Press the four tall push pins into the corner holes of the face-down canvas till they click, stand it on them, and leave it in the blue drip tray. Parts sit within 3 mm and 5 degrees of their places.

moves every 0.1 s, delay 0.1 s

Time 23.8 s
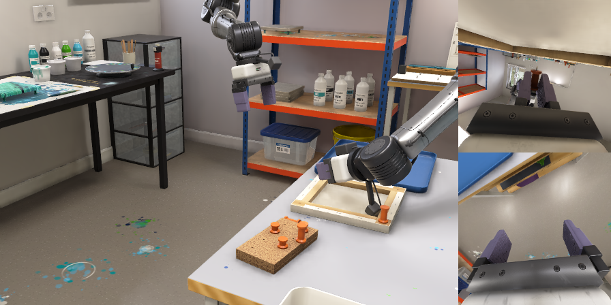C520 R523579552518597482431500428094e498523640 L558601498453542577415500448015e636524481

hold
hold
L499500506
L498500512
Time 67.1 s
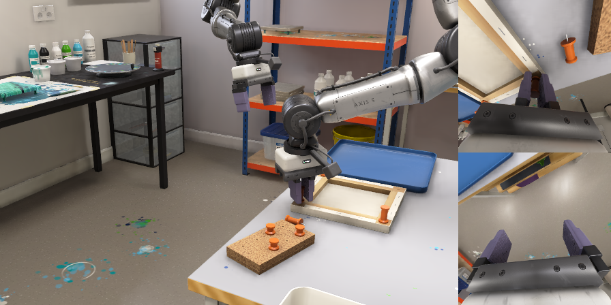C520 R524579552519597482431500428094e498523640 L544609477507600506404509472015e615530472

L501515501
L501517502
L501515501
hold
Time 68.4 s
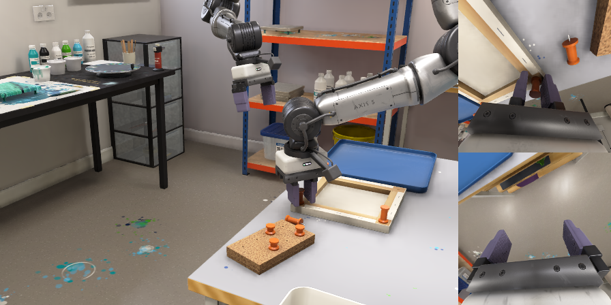C520 R523579552518597482431500428094e498523640 L544610477507600506404508472026e615530472

L500493499e502497495
L499484498499498500500e504496493
L495472491497492500497
L491465485494484500500
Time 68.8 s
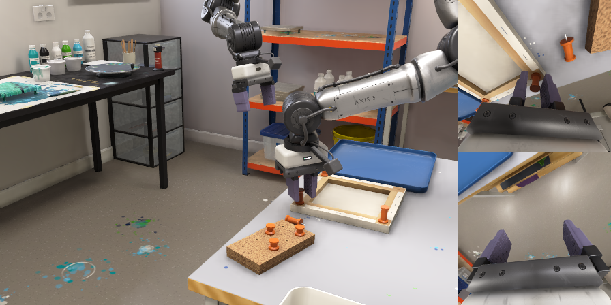C520 R523579552519597482431500428094e498523640 L544607477507600506405508471026e616529471

L488470479490477499500
L488481477488472497500
L488491477488470496500
L489497479489472496500
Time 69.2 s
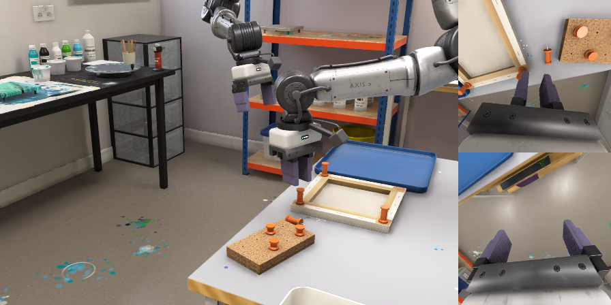C520 R523579552519597482431500428094e498523640 L539595468509599494421504439023e615530472

L493503484492480496500e483507507
L495506490495487497500e487504503
L498505495
hold
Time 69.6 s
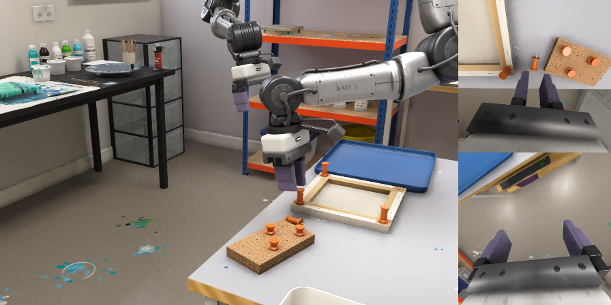C520 R523579552518597482431500428094e498523640 L536596462516598488440500420023e608533476

hold
hold
L501506499497500497500
L501514499494500493500
L502523499491500488500
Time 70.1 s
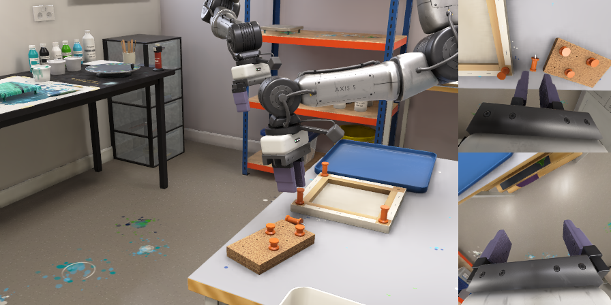C520 R523579552519597482431500428094e498523640 L536597462518597486440500420023e607534476

L502528498489501485500
L502527499491501488500
L501522500495500494500
L501518500498500498500
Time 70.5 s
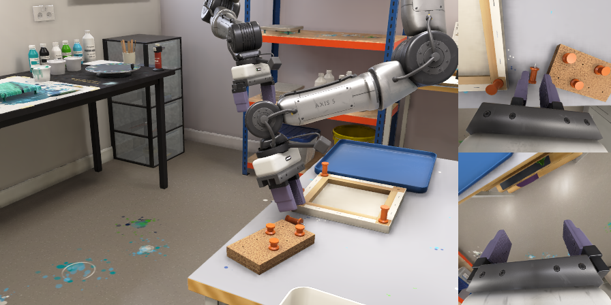C520 R523579552518597482431500428094e498523640 L537607461534590474439500421023e597536479

L501514500
L499508500
hold
hold
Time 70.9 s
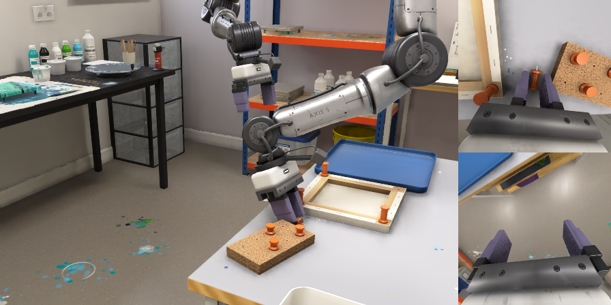C520 R523579552518597482431500428094e498523640 L537613461536589472439500421023e594536481

hold
L501500500500500500477
hold
hold
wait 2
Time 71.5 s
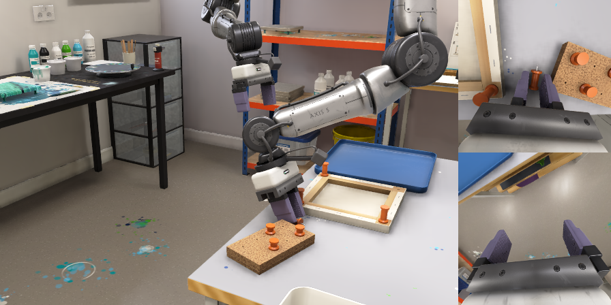C520 R523579552519597482431500428094e498523640 L537613461536589472439500421020e594536481

hold
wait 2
L500496500
L502489500
L509480503502503502500e522496492
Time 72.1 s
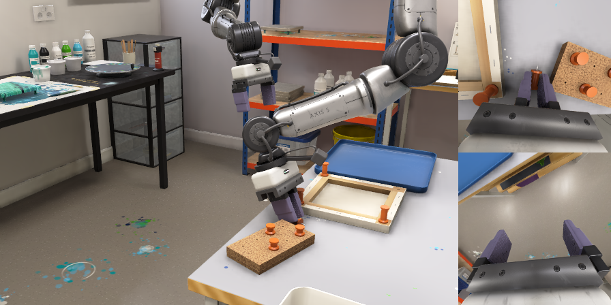C520 R523579552519597482431500428094e498523640 L537613461536589472439500421015e594536481

L519473507506508507500e542491488
L526474510511514512500e557485485
L528481511516519515500e560480482
L525488512519522516500e555475478
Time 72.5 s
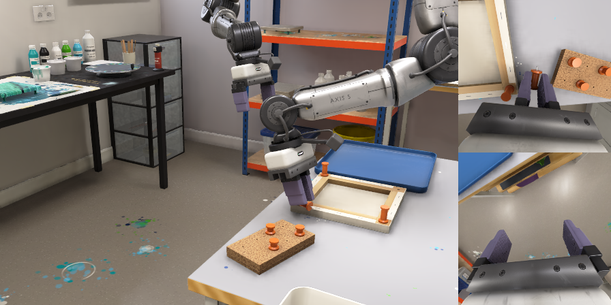C520 R523579552519597482431500428094e498523640 L543603464525594476431500427015e609533477

L523492513522523516500
L523494513523523514500
L523496513524523512500
L523496513525523510500
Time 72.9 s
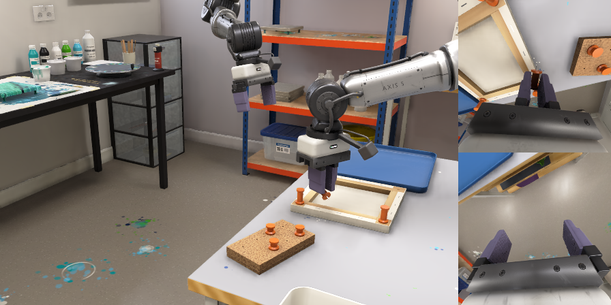C520 R523579552519597482431500428094e498523640 L553599469500600501412500453015e629522467

L524496512526523508500
L525497512526523506500
L526498512526523504500
L526499513527523502500
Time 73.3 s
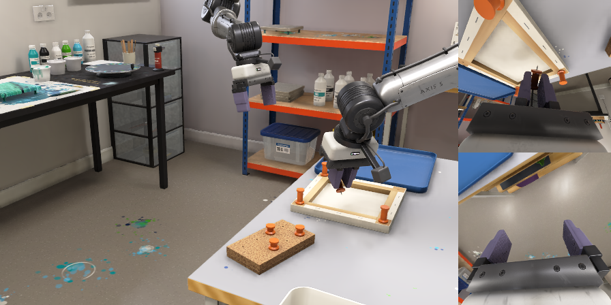C520 R523579552519597482431500428094e498523640 L563598474494593537401500484015e635512455

L527499512527523499500
L528499511526523497500
L529499512526523495500
L530501512525523493500
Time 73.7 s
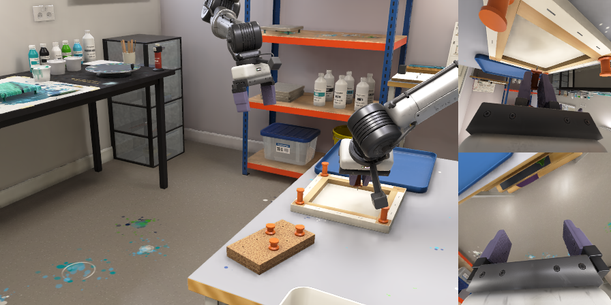C520 R523579552518597482431500428094e498523640 L574597479511573567401500516015e631510449

L531503511524522492500
L528506508518518492500
L521510506510510495500
L513510504504504498500
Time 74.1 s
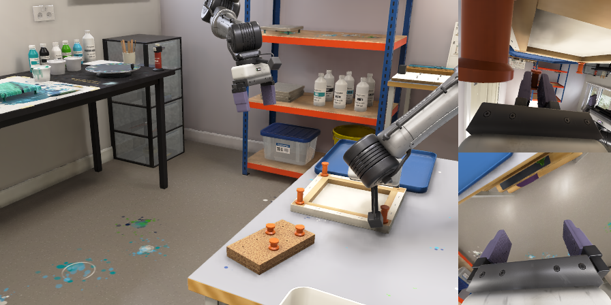C520 R523579552518597482431500428094e498523640 L585598483537548580409499542015e622516451

hold
hold
hold
hold
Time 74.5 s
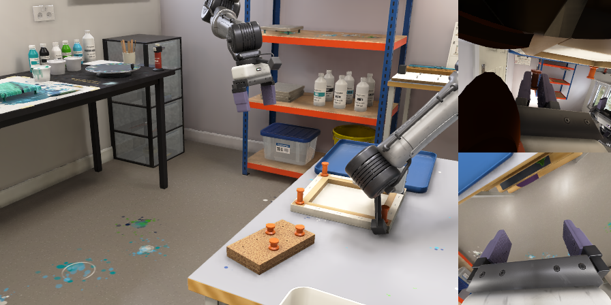C520 R523579552519597482431500428094e498523640 L590601485543542580412499547015e621518452

L507501505
L513502511500501499500
L521503519
L523504522499501499500
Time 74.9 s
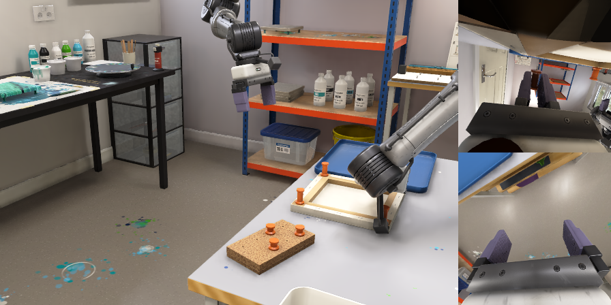C520 R523579552519597482431500428094e498523640 L592601487543542580412500548015e623517453

L522505520
L516506515
L508507508
L503507503
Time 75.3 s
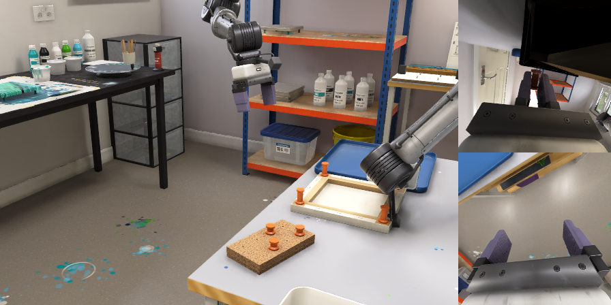C520 R523579552519597482431500428094e498523640 L601603494545542579413501549015e627517456

L500505500
L500502499
L501501499
L502502499
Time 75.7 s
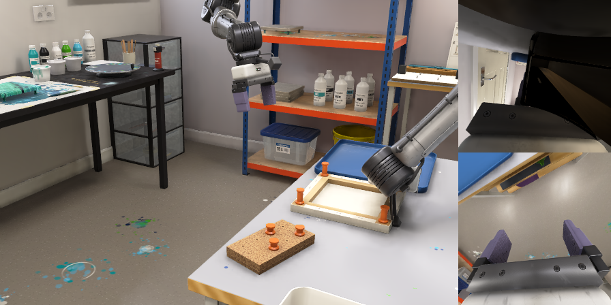C520 R523579552519597482431500428094e498523640 L601605495545542579413501549015e627518457

L502502500
L501501501
L499501501
hold
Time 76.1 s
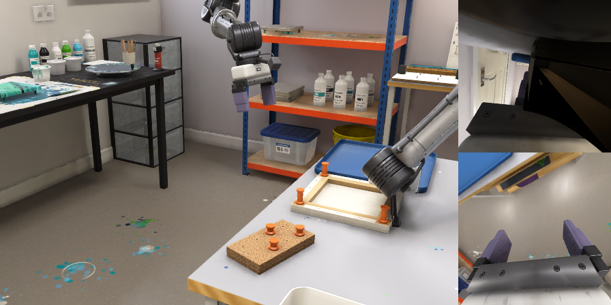C520 R523579552518597482431500428094e498523640 L601605495544542579413501548015e627518457

L499503500
L500504500
L501507500499500501500
L501510501498500501500
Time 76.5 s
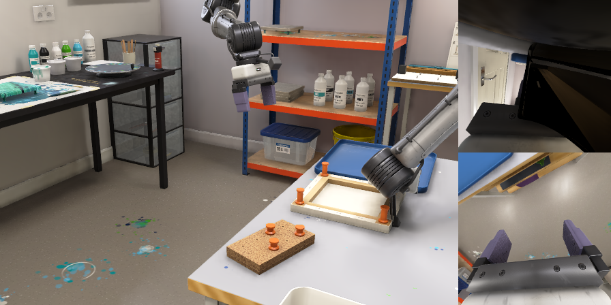C520 R523579552518597482431500428094e498523640 L601605495545542579413501549015e626518457

L501511501497500501500
L502512502496500502500
L502510502496500502500
hold
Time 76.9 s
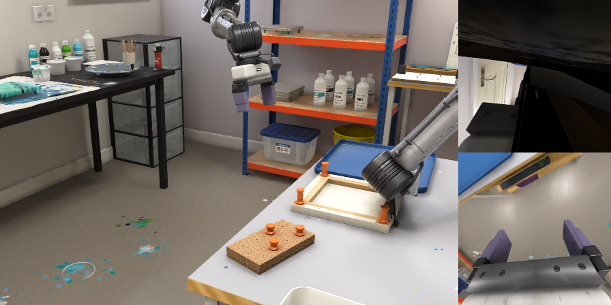C520 R523579552519597482431500428094e498522640 L601607495544542579413501549015e626519458

hold
L501505501498501501500
L501501500499501500511
hold
hold
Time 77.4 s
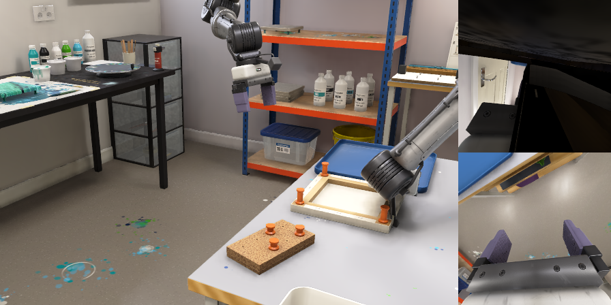C520 R523579552519597482431500428094e498523640 L601607495545542579413501549015e626519458

L500500500
hold
hold
R501501499500500500466 L500499499500500500526
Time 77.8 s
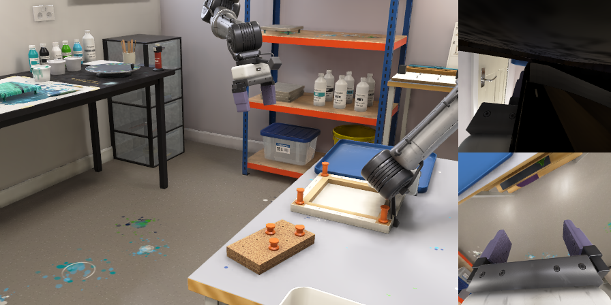C520 R523579552519597482431500428094e498523640 L601607495545542579413501549026e626519458

R504502494502502498500 L499493499
R508503487506504496500 L496486497499501500500
R513504480512509490500 L489479490495508503500
R516505475518514484500 L482477483490516507500
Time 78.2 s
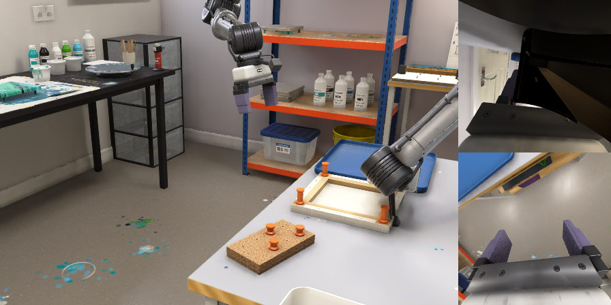C520 R525580550521597485429504430088e498524636 L601604495545543578413501550052e627517456

R517505474520517479500 L477482480487523511500
R517504475519519477500 L477490480486527513500
R518503477517519475500 L478496482487528515500
R518502476515519474500 L479498483488528516500
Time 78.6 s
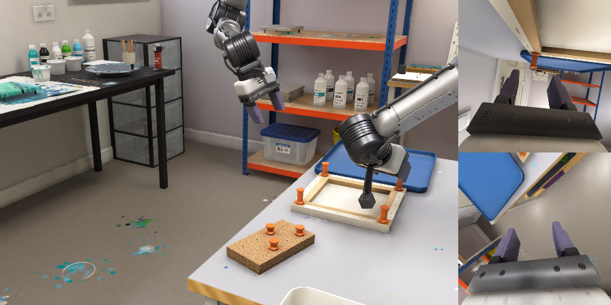C520 R532581540545589502422540453060e503530620 L593597487558561554431501572052e624513448

R517502474512520472500 L479500482490527517500
R516501475510520472500 L478501482491527518500
R515501475507521472500 L478503483493528519500
R515500474505521471500 L478504485495528520500
